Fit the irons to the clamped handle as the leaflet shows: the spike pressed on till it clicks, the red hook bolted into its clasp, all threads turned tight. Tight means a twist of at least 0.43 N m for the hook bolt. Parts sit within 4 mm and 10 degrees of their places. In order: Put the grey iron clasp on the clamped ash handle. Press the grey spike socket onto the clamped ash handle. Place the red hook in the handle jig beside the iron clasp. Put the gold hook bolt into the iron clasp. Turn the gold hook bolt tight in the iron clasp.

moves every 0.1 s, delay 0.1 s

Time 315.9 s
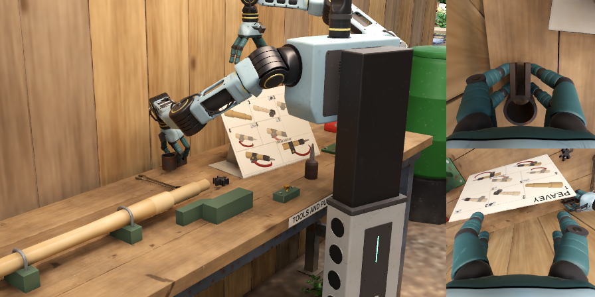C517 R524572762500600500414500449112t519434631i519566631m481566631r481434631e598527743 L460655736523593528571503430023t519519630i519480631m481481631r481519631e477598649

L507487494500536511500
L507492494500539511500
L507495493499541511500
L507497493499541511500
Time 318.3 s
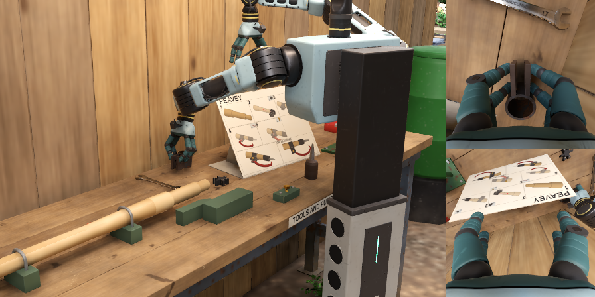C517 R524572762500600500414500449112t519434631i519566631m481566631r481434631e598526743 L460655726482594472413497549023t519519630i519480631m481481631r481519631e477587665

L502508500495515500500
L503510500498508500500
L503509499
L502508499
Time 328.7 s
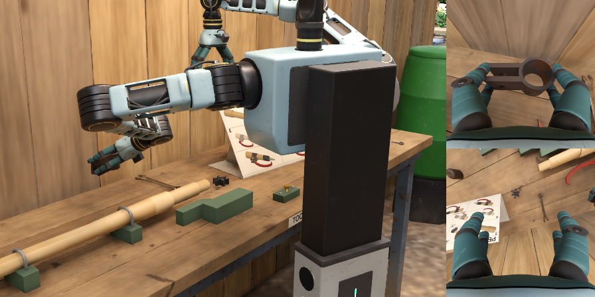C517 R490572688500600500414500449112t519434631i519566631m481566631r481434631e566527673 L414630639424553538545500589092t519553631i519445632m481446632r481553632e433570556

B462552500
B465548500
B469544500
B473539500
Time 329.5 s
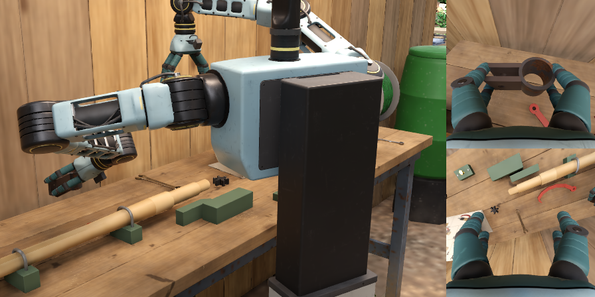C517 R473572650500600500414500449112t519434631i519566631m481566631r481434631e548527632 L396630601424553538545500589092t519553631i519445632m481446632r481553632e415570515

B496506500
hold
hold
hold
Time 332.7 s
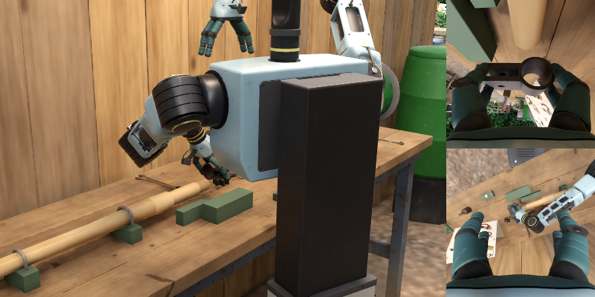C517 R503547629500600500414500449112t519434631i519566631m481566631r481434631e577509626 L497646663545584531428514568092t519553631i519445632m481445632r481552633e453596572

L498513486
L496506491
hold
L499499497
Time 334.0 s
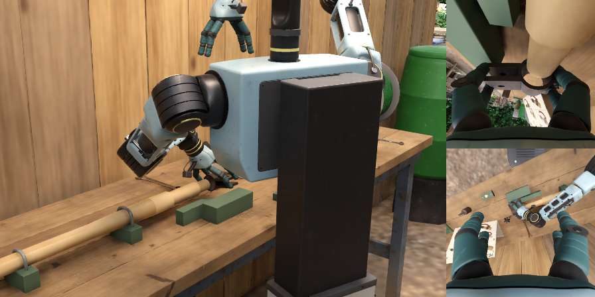C517 R503547629500600500414500449112t519434631i519566631m481566631r481434631e577509626 L497651659550582529426523563092t519553631i519445632m481445632r481552633e453601568

hold
hold
L497498496501500499500
L494498492e491501494
L488499485502499498500e484504486
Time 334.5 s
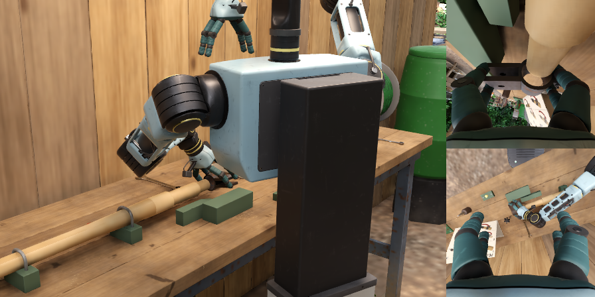C517 R503547629500600500414500449112t519434631i519566631m481566631r481434631e577509626 L497651659550581529426523563092t519553631i519445632m481445632r481552633e453601568

L484498479e479505481
L480498475
L479498474
L482498478
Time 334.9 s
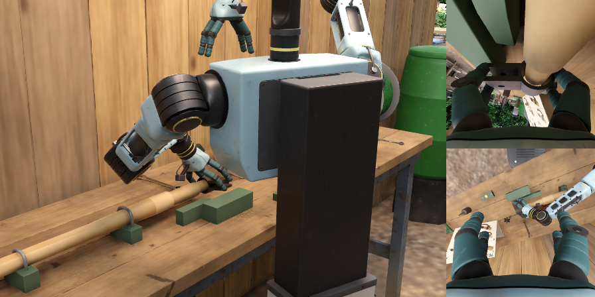C517 R503547629500600500414500449112t519434631i519566631m481566631r481434631e577509626 L492651652551580531426523563092t519553631i519445632m481445632r481552633e447602562

L486498482
L487498483
L485498481
L480498475
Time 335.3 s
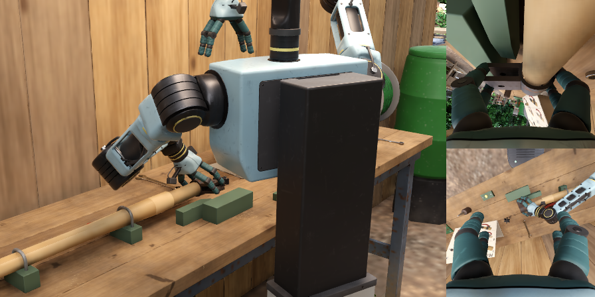C517 R503547629500600500414500449112t519434631i519566631m481566631r481434631e577509626 L486651646551580531426523563092t519553631i519445632m481445632r481552633e441604555

L476498469
L472498465
L472498465
L475498469501500501500
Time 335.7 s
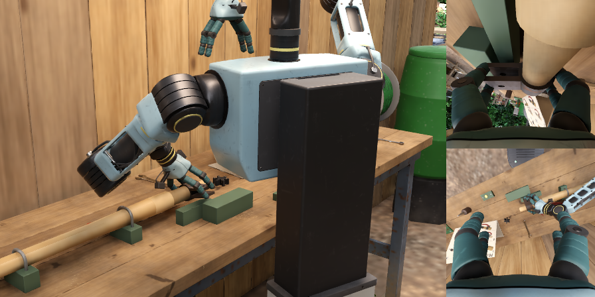C517 R503547629500600500414500449112t519434631i519566631m481566631r481434631e577509626 L478651637551580531426523563092t519553631i519445632m481445632r481552633e435604546

L480499474502500503500
L486499480504500505500
L491500485505501506500
L494500489505501506500
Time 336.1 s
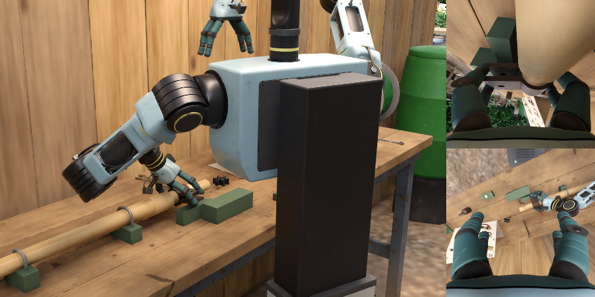C517 R503547629500600500414500449112t519434631i519566631m481566631r481434631e577509626 L472651628548581534425518564092t519553631i519445632m481445632r481552633e430603535

L496499492505500506500
L497500494505500506500
L499499495505500506500
L499499495505500505500
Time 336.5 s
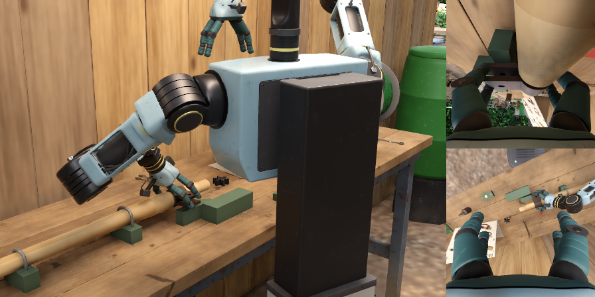C517 R503547629500600500414500449112t519434631i519566631m481566631r481434631e577509626 L470652626542582539424509565092t519553631i519445632m481445632r481552633e428603531

L498499494504500505500
L497499494503500504500
L497499493502500503500
L497498493
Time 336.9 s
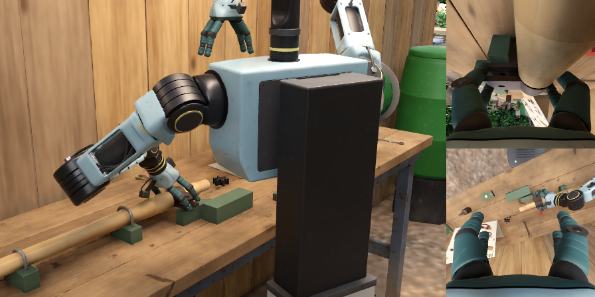C517 R503547629500600500414500449112t519434631i519566631m481566631r481434631e577509626 L469652625537583542424501565092t519553631i519445632m481445632r481552633e427602528

L498498495t500452495i499571481m499570482r499435483
L498498495
hold
hold
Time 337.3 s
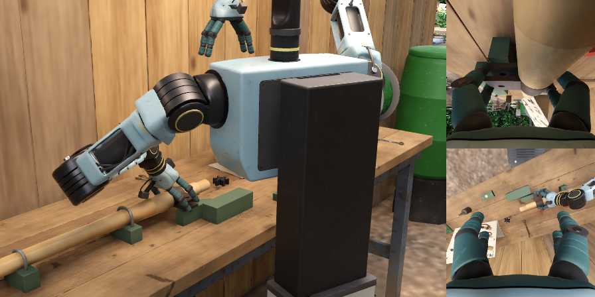C517 R503547629500600500414500449112t519434631i519566631m481566631r481434631e577509626 L468653624537583543424500565092t519553631i519445632m481445632r481552633e427602527

hold
R502501498499496500500t500512500i500488500m500488500r500512500 L499499496501500500500t500475501i499539499m499538499r499465498
R504505500498492500500 L499499496501500499500t500500499i500500499m500499500r500501500
R509511504495483501500t500511500i500489500m500489500r500511500 Lt500502500i500498500m500498500r500502500
R514517508492475501500t500504500i500497500m500497500r500503500 L498498496t500503500i500496500m500496500r500504500
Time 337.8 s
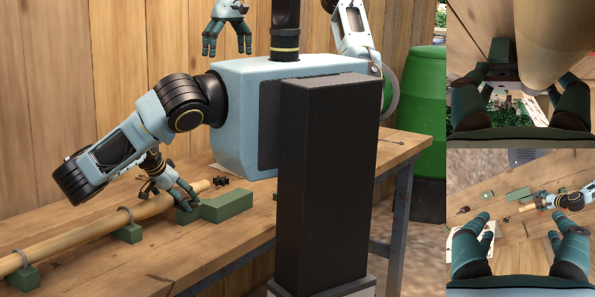C517 R504548629500600498417499445095t519445631i519556632m481556632r481444632e578510626 L469653624537582543424500565096t519555631i519443631m481443632r481554632e427602526

R519523513490467501500t500511501i500483502m500483502r500517502 L498496496t500509501i500493501m500493500r500508500
R523528517490463501500t500503500i500497500m500497500r500503500 L498493496499500501500t500509500i500493500m500492499r500508499
R526531519490460501500t500501499i500499499m500499499r500501499 L496485493i500497500m500496499
R528534520491459501500t500508499i500490499m500490499r500510499 L493477490t500501499
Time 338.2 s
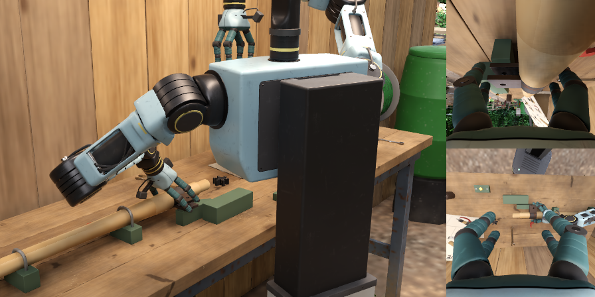C517 R509555634501599487443490419079t519452632i519547633m481547633r481453633e582517633 L467651622537582543424500565112t519564631i519436632m481436632r481562632e426601525

R530535521493459501500t500525498i500463495m500463495r500537495 L490470487t500499500
R531538523495459501500t500498500i500502499m500502499r500498499 L488468485i500500499
R533541526497459501500 L488469486r500501500
R534545529498459501500 L490474487
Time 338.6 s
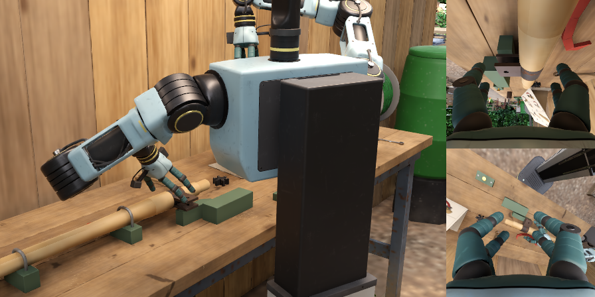C517 R519568641508598481487482402056t519461632i519534632m481534632r481466632e589527640 L464642618537582543424500565112t519564631i519437631m481436631r481563631e423597522

R536549532500459500500e521525507 L493482492
R537551534503460499500 L497489495
R537553535506461498500
R536554536509463497500
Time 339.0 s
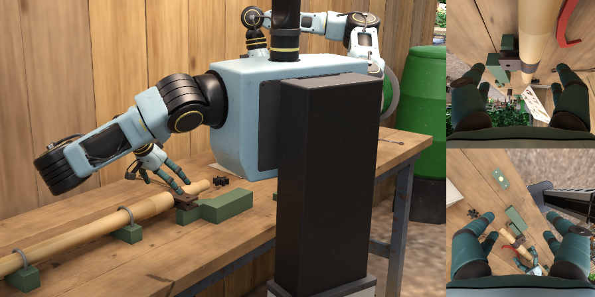C517 R531584653515598487532482407081t519451631i519548631m481548631r481452631e596536643 L462636616537582543424500565112t519564631i519436631m481436631r481564631e421593518

R535555537512466495500
R533556538515469493500
R532557539518472491500
R530556539520475489500e512515499
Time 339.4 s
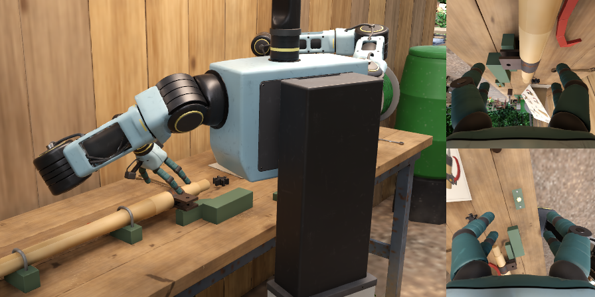C517 R543603666522597507565490425081t519451631i519549631m481549631r481451631e604544643 L462635616537582543424500565112t519564631i519436631m481436631r481564631e420593518

R528556538523479487500e505514501
R527555537525482486500e498514503
R526554536528486484500e491518506
R525552535529490482500e483526509
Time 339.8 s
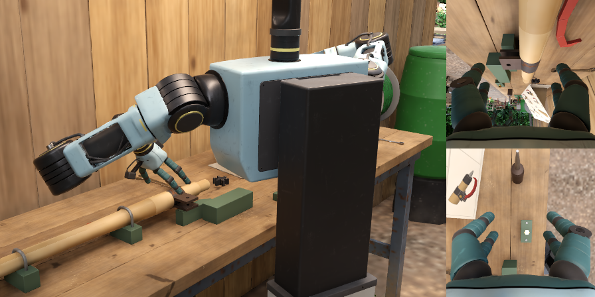C517 R552622680531588537580496441081t519451631i519549631m481549631r481451631e606549643 L462636616537583543424500565112t519564631i519436631m481436631r481564631e420593518

R524551534531496480500e471534512
R524549531532501479500
R523544528531505480500
R521538524528506483500
